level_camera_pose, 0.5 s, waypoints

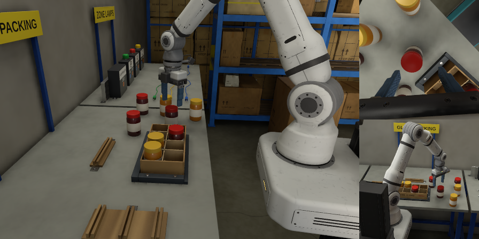R -21 350 968, -1 100 0, 68 0 -73, 76. Base. Camera 479, 1 41 91, 100 -2 0
R495587492499600500568500427076 B500500500

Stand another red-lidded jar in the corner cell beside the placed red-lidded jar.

R494589498499600501568501427076
